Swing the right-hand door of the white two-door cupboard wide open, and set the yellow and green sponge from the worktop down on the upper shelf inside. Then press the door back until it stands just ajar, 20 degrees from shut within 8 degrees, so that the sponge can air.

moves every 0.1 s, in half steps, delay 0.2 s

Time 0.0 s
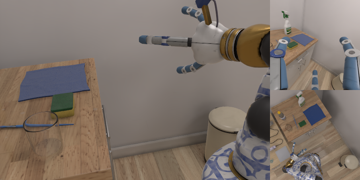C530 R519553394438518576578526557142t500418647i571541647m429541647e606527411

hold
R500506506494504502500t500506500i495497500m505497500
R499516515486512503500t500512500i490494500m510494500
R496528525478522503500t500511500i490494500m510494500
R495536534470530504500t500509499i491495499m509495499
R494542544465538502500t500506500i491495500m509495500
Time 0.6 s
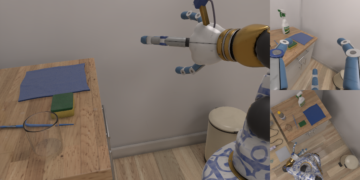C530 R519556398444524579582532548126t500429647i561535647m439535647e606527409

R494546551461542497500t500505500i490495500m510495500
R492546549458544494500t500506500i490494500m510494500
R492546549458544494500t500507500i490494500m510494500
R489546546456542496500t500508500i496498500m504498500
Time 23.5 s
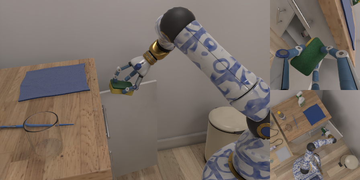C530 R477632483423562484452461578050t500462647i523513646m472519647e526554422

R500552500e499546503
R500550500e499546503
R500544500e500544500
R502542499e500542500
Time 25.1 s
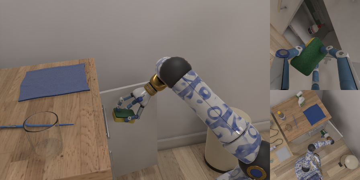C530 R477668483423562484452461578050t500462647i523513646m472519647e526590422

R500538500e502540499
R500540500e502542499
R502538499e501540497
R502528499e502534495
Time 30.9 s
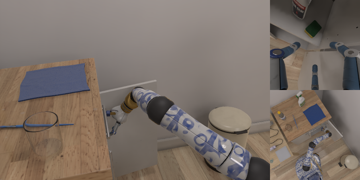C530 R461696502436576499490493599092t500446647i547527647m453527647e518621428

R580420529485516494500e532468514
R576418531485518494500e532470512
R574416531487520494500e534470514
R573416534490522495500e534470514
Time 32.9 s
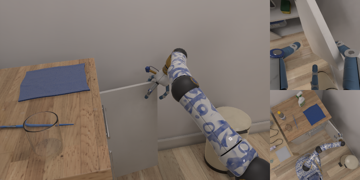C530 R513672529449585514550516585093t500446647i548528647m453527647e536612440

R519494407487490500500
R511494399485490499500i498499499e488458447
R504494395483488500500e488464447
R496494396484488497500i498498499
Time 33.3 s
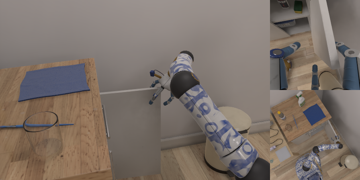C530 R517671512448585505545522586093t500446647i548528647m453527647e534602429

R487492395484488497500i500499500
R479492395483488495500
R471492398483486495500e492474441
R460492402483486495500e490480442
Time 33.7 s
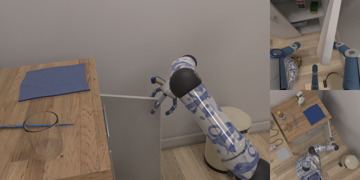C530 R515670490449586492539531587092t500446647i547527646m453527647e533594416

R450494405483488493500e491482444
R444494411485488493500e491486448
R440492419487488494500e490492453
R442494429487490494500i499500500
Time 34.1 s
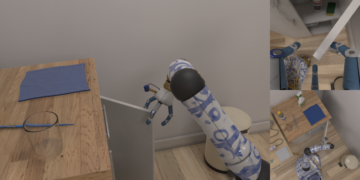C530 R507668469453586479533539586092t500446647i547527646m453527647e531590404

R444494443489492493500
R451494456492492494500
R458496464492492496500
R464498474495494498500
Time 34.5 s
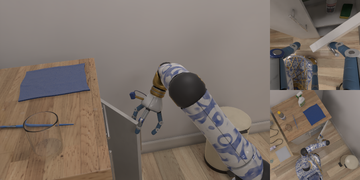C530 R494667454460586469529544585092t500446647i546527646m453527647e529589396

R472498480i501500500
R483498489497498499500
hold
hold
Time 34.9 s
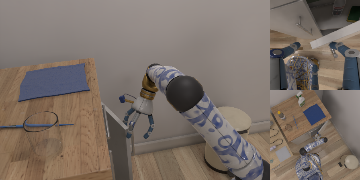C530 R488667449463586466527545585092t500446647i546527646m453527647e528590395

hold
R517486511t500497500i503501500m497502500
R535468522t500491500i508504500m493504500
R544446529t500486500i512507500m488507500e519488512
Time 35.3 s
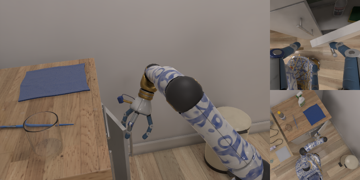C530 R488666449463586465527546585092t500446647i547527646m453527647e528590395

R541430528t500486500i512507500m488507500e521486512
R541422526e526484514
R537424521e526484514
R529434517i501501500e521490512
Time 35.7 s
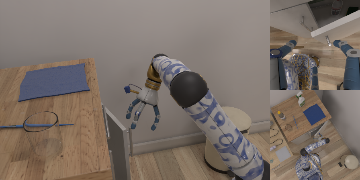C530 R498652456463586465527546585124t500430647i560535647m440535647e533587398

R520452514
R511476507
R505492502
R500498500
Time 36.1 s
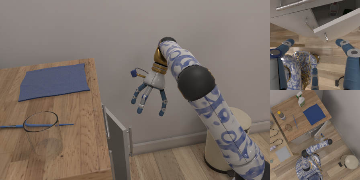C530 R503642459463586465527546585126t500429647i561535647m439535647e537585400

hold
hold
hold
hold
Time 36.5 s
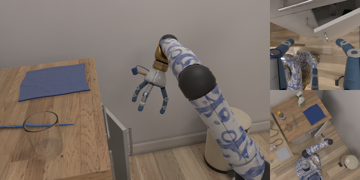C530 R503641459463586465527546585126t500429647i561535647m439535647e537585400

hold
hold
hold
hold
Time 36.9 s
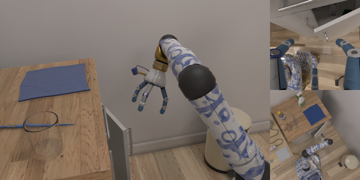C530 R503641459463586465527546585126t500429647i561535647m439535647e537585400

done
